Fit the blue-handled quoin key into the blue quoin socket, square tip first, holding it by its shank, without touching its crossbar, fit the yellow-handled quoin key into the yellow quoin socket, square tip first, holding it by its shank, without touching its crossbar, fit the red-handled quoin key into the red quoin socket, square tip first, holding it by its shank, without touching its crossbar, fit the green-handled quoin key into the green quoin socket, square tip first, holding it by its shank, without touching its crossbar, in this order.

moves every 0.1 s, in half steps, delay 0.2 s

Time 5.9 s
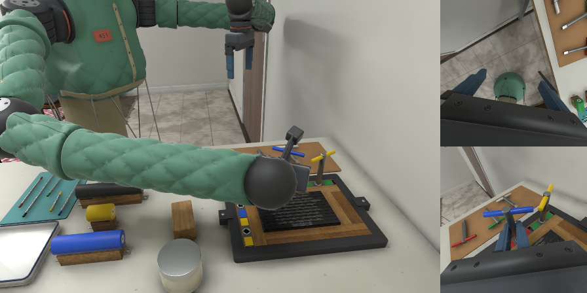C531 R537592380538547580590500457012e393553366 L515564474500600500445500416110e545534594

R471456483500540500500
R448458473500542500500
R430462466500540500500
R419480460500540500500
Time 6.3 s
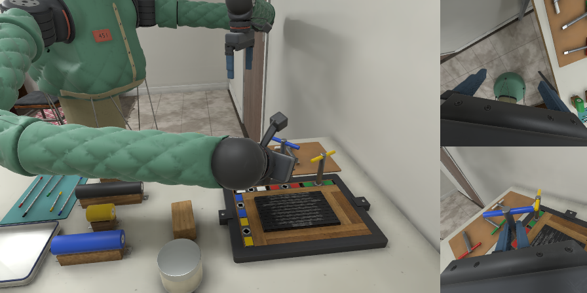C531 R531585376557547567576500435012e374548359 L515564474500600500445500416110e545534594

R421498461500540500500
R435514469500540500500
R452520475500540500500e436482494
R469524482500538500500e460476495
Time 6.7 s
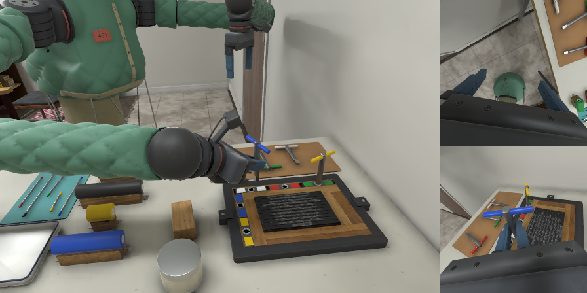C531 R518583369572547551557500418012e355544355 L515564474500600500445500416110e545534594

R479522485500536500500e475476496
R487520491500532500500
R490518493498526499500
R495516497498518499500
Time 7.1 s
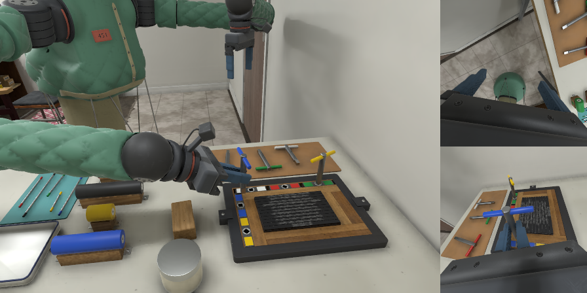C531 R512589364583547530534501406012e342538353 L515564474500600500445500416110e545534594

R496514500500510500500
R497508501
hold
hold
